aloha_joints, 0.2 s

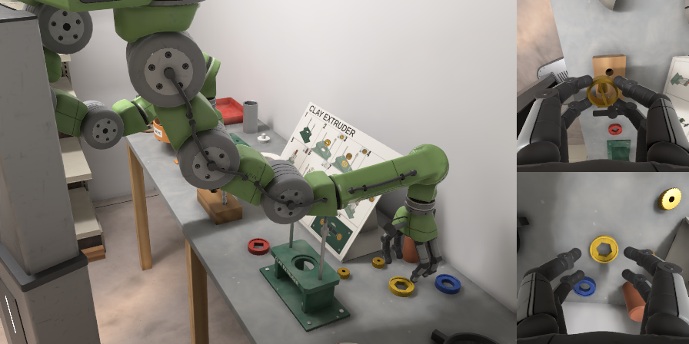R joints 27 21 23 57 136 125 29, 534 -429 71, 0 0 -100, 17 99 0, 58, tips 18 -37 147, 18 37 146, -18 37 146, -18 -37 146. L joints -5 -32 76 68 121 147 -76, 432 167 152, 0 0 -100, 93 -37 1, 27, tips 19 21 146, 18 -22 146, -18 -23 146, -18 23 146. Torso joints 752. Base. Camera -322 -838 756, 61 64 -46, 73 -68 2
[-0.082, -0.559, 1.330, 1.195, 2.109, 2.566, -1.328, 0.22, 0.019, 0.021, 0.146, 0.018, -0.022, 0.146, -0.018, -0.023, 0.146, -0.018, 0.023, 0.146, 0.475, 0.359, 0.402, 0.992, 2.379, 2.183, 0.504, 0.46, 0.018, -0.037, 0.147, 0.018, 0.037, 0.146, -0.018, 0.037, 0.146, -0.018, -0.037, 0.146, 0.752, 0.000, 0.000, 0.000]

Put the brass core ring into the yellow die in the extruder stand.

[-0.079, -0.570, 1.354, 1.193, 2.084, 2.596, -1.312, 0.10, 0.018, 0.009, 0.142, 0.018, -0.003, 0.139, -0.018, -0.003, 0.139, -0.018, 0.003, 0.139, 0.474, 0.360, 0.401, 0.991, 2.379, 2.182, 0.504, 0.46, 0.018, -0.037, 0.147, 0.018, 0.037, 0.147, -0.018, 0.037, 0.147, -0.018, -0.037, 0.147, 0.752, 0.000, 0.000, 0.000]
